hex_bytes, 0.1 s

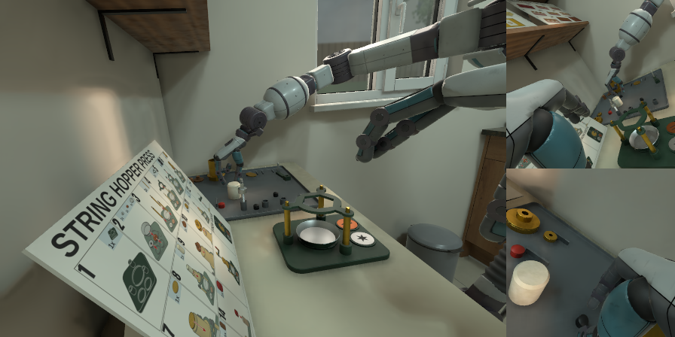R -115 302 845, 0 100 0, -98 0 -22, 15, tips 22 33 153, 23 83 155, 9 55 93. L 197 110 251, -27 90 35, 54 45 -71, 119, tips 21 14 152, 30 -130 154, 6 -130 154. Base. Camera 344, -2 30 95, 100 7 0

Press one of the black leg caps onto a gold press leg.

801803821800800800DE8800800800800800800800800800800800800800800800000800800800800800800800800800800800800
